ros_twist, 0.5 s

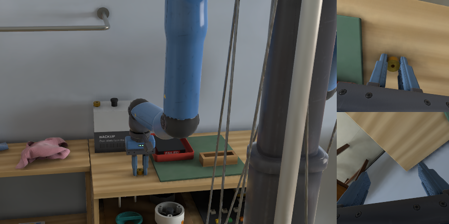R 568 -277 205, 10 -1 -99, 50 87 4, 94. L 383 294 13, 0 0 -100, -3 100 0, 24. Base. Camera -1076 430 813, 92 -14 -37, -14 -99 3

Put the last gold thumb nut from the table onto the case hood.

right_twist: {linear: {x: 0.000, y: 0.000, z: 0.000}, angular: {x: 0.00, y: 0.00, z: 0.00}}
right_gripper: {position: 0.094}
left_twist: {linear: {x: 0.037, y: 0.005, z: 0.134}, angular: {x: 0.00, y: 0.00, z: 0.82}}
left_gripper: {position: 0.012}
cmd_vel: {linear: {x: 0.000, y: 0.000}, angular: {z: 0.000}}
